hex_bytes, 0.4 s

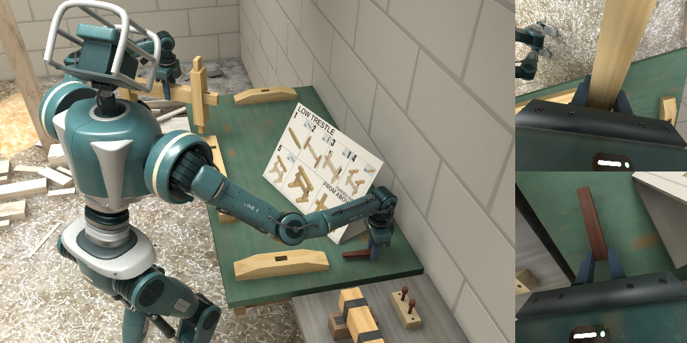R 347 1194 1139, -1 100 0, -12 0 99, 24. L -330 998 1759, -1 100 0, 31 0 95, 36. Base. Camera 1220, 0 61 79, 100 0 0

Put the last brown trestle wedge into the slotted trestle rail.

9E87504D17CC61E80DFFF800800800800800800FFF800800800
